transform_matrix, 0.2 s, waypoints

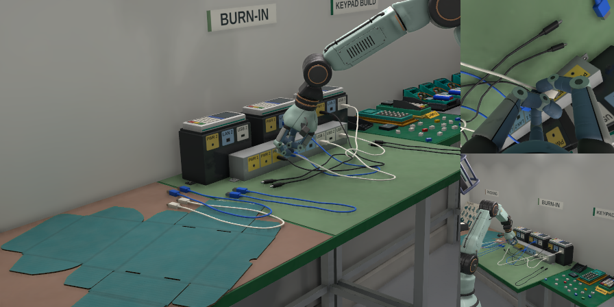R 529 312 862, 32 10 -94, 91 25 34, 14, tips 0 28 101, 8 2 128, -8 2 128. Base. Camera -528 1545 1338, 69 -67 -27, -70 -71 -6
matrix: -0.273 0.906 0.322 0.529 0.962 0.253 0.103 0.312 0.012 0.338 -0.941 0.862; gripper: 0.014; thumb: 0.000 0.028 0.101; index: 0.008 0.002 0.128; middle: -0.008 0.002 0.128
base: 0.000 0.000 0.000

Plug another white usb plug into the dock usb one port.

matrix: -0.214 0.923 0.320 0.500 0.977 0.196 0.086 0.230 0.017 0.331 -0.943 0.894; gripper: 0.001; index: 0.000 0.002 0.122; middle: 0.001 0.001 0.122
